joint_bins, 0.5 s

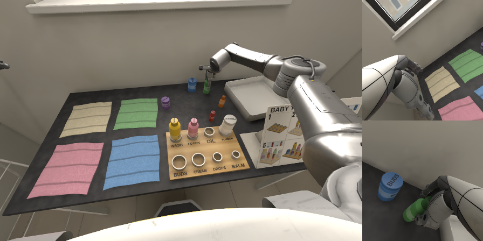R joints 71 45 -73 51 -116 50 -137, 833 -287 92, 0 0 -100, 98 -22 0, 34, tips 14 24 134, 26 75 135, 7 74 135, -11 46 60. L joints 20 86 19 128 85 -94 41, 498 455 427, 0 0 -100, -100 0 0, 104, tips 9 10 133, 25 -112 135, 7 -113 135, -11 -113 131. Torso joints 739. Base. Head -8 52. Camera 131 -9 630, 61 -9 -79, -14 -99 0

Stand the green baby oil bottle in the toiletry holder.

145 143 131 146 137 149 127 46 128 128 128 128 128 128 128 128 128 128 128 128 128 128 128 128 128 128 128 255 128 128 128 128 128 128 128 128 128 128 128 128 128 128 128 128 128 128
